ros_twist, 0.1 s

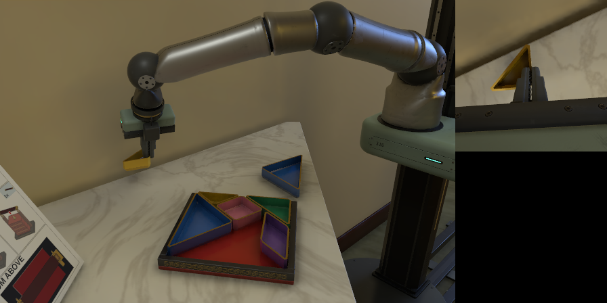R 659 -330 71, -13 -35 -93, -94 34 0, 2. Camera 1093 437 449, -61 -68 -40, -74 67 -1

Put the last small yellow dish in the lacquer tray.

twist: {linear: {x: 0.013, y: 0.129, z: 0.075}, angular: {x: 0.00, y: -0.01, z: 1.37}}
gripper: {position: 0.000}
